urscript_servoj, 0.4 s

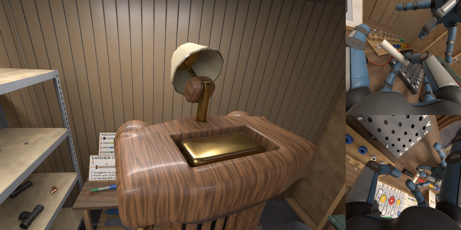R joints 87 44 -94 119 60 -97 -52, 526 -314 191, 4 28 -96, 13 95 29, 24, tips 0 -22 163, 144 0 159, 0 22 163, -146 0 158. L joints 2 -8 -23 87 91 -52 75, 513 -197 118, 29 -96 -5, -7 -7 100, 16, tips 0 17 179, 115 0 177, 0 -18 178, -116 0 177. Torso joints 563. Base. Camera -453 298 1127, 86 -33 -39, -33 -94 5
servoj([1.5172, 0.7654, -1.6467, 2.0743, 1.0463, -1.7008, -0.9154]) # right
rq_move(224) # right
set_thumb([0.000, -0.022, 0.163]) # right
set_index([0.144, 0.000, 0.159]) # right
set_middle([0.000, 0.022, 0.163]) # right
set_ring([-0.146, 0.000, 0.158]) # right
servoj([0.0332, -0.1342, -0.4052, 1.5268, 1.5921, -0.9012, 1.3088]) # left
rq_move(234) # left
set_thumb([0.000, 0.017, 0.179]) # left
set_index([0.115, 0.000, 0.177]) # left
set_middle([0.000, -0.018, 0.178]) # left
set_ring([-0.116, 0.000, 0.177]) # left
set_torso([0.563])
set_base([0.000, 0.000, 0.0000])

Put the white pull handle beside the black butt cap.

servoj([1.6598, 0.8115, -1.6307, 2.0461, 1.1232, -1.6966, -1.0407]) # right
set_index([0.146, 0.000, 0.158]) # right
servoj([-0.0250, -0.0935, -0.3918, 1.7201, 0.9998, -1.0311, 1.7680]) # left
rq_move(254) # left
set_thumb([0.000, 0.009, 0.174]) # left
set_middle([0.001, -0.006, 0.172]) # left
set_ring([-0.116, 0.000, 0.176]) # left
set_torso([0.562])
set_base([0.000, 0.000, -0.0004])
